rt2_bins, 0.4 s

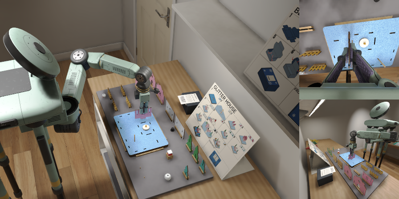R 639 58 123, 0 -1 -100, -12 -99 1, 3. Base. Camera 173 -1180 1405, 28 69 -67, 93 -36 2

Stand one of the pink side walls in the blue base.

0 125 120 116 128 127 145 255 128 128 128
